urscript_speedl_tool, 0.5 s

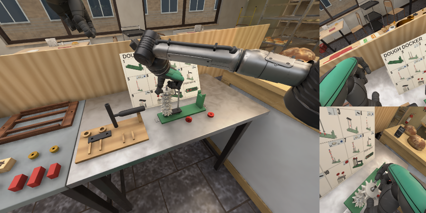R 17 259 414, -12 98 15, 79 0 61, 30, tips 15 16 107, 16 78 107, 6 45 69, -10 42 60, -22 40 55. L -209 56 424, 25 96 10, 35 0 -94, 30, tips 15 -16 107, 16 -78 108, 7 -43 74, -10 -40 66, -21 -39 59. Base. Head 10 24. Camera 418, -3 64 77, 100 5 0

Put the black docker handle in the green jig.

speedl(in_tool([0.014, -0.009, -0.043, 0.01, -0.02, -0.09]), a=5) # right
rq_move(176) # right
set_thumb([0.003, 0.001, 0.000]) # right
set_index([0.000, 0.000, 0.000]) # right
set_middle([0.000, -0.002, 0.006]) # right
set_ring([0.000, -0.001, 0.009]) # right
set_little([0.001, -0.001, 0.005]) # right
speedl(in_tool([0.000, 0.000, 0.000, 0.00, 0.00, 0.00]), a=5) # left
rq_move(175) # left
set_thumb([0.000, 0.000, 0.000]) # left
set_index([0.000, 0.000, 0.000]) # left
set_middle([0.000, 0.000, 0.000]) # left
set_ring([0.000, 0.000, 0.000]) # left
set_little([0.000, 0.000, 0.000]) # left
set_base([0.000, 0.000, 0.000])
set_head([0.00, 0.00])
